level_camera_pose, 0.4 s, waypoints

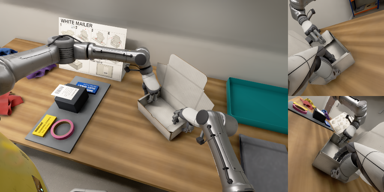R 189 699 427, -10 99 14, -60 -17 78, 32, tips 15 30 133, 25 78 135, 7 78 135, -11 44 68. L 44 713 601, -5 100 7, -58 -8 81, 3, tips 17 -42 133, 24 -62 135, 6 -61 133, -11 -47 60. Base. Camera 754, 2 76 65, 100 -3 0
R547675357490599514440483578032t500500500i500500500m500500500r500500500 L511678400495600507442492581003t500500500i500500500m500500500r500500500 B500500500

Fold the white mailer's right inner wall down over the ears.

R549675357488598513433482572025t500502500i500495499m500496500 L511679400495600507442491581000t509465480i498517493m499517491r500500501 B500500499
